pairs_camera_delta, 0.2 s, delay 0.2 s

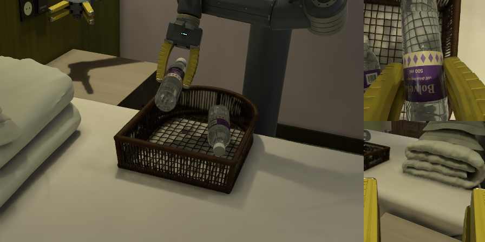R -389 -364 1723, -1 52 -85, -100 -6 -2, 110. L -23 -103 1315, -23 97 -1, -97 -23 6, 51. Camera 686, 5 -89 -46

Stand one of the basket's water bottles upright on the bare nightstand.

R: position x=+0 y=+0 z=+0 | L: position x=-46 y=-68 z=+66 rotation rx=+14.7 ry=-7.8 rz=+7.5 grip=-10
